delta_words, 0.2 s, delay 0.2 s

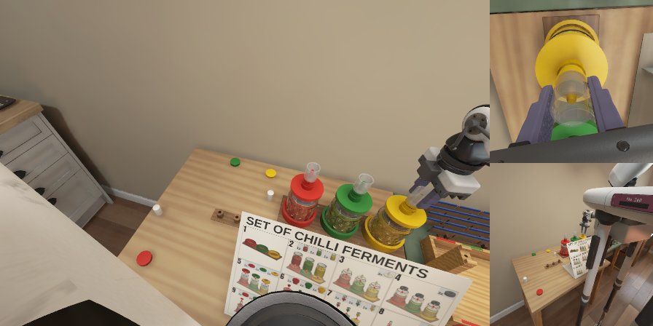R 437 444 304, 1 100 0, -12 1 -99, 35. Base. Camera 669, 0 72 69, 100 0 0

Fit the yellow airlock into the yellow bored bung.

R left 1 down 1 open 15 B500500500
